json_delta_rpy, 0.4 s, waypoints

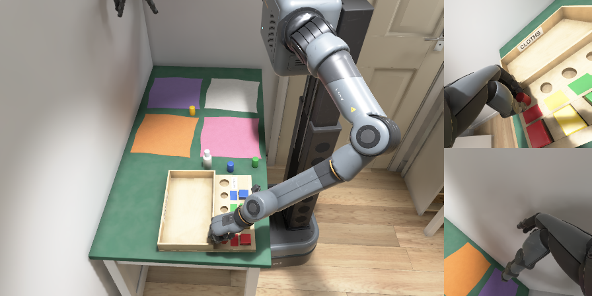R 553 -159 527, 0 0 -100, 100 0 0, 96, tips 17 -13 122, 29 106 123, 6 107 125, -18 107 121. L 317 453 55, -2 1 -100, -100 10 2, 18, tips 16 -27 124, 25 -64 125, 6 -60 124, -13 -41 60. Base. Camera 378 1017 1051, -7 -69 -72, -100 10 0

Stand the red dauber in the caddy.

{"right": {"position": {"x": -0.1, "y": -0.1, "z": 0.0}}, "left": {"position": {"x": -0.2, "y": -0.1, "z": 0.8}, "grip": 0.18, "thumb": {"thumb_x": 0.0, "thumb_y": 0.1, "thumb_z": 0.0}, "ring": {"ring_x": -0.1, "ring_y": -0.7, "ring_z": -0.6}}}
